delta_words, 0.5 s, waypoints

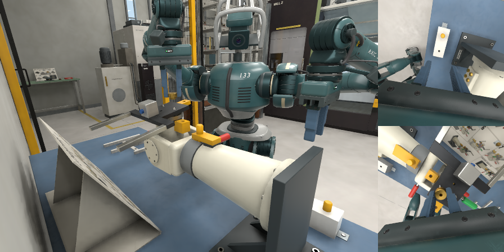R -49 84 551, 0 100 -1, -100 0 -1, 25. L 286 174 438, -1 100 0, -75 0 -66, 44. Base. Camera 417, -1 32 95, 100 4 0

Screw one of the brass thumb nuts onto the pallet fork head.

R right 2 down 4 near 1 ccw 1 tipright 1 close 25 L right 0 B500500500
